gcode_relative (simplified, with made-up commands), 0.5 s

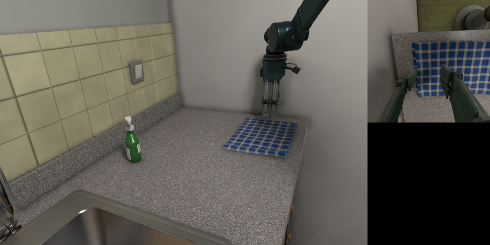R 736 -458 82, -1 1 -100, -40 92 1, 73. Camera 89 419 454, 78 -50 -36, -56 -82 -8

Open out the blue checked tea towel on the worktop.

G91 G1 X31.6 Y-24.1 Z-16.0 A0.1 B-0.3 C1.5 S70.2
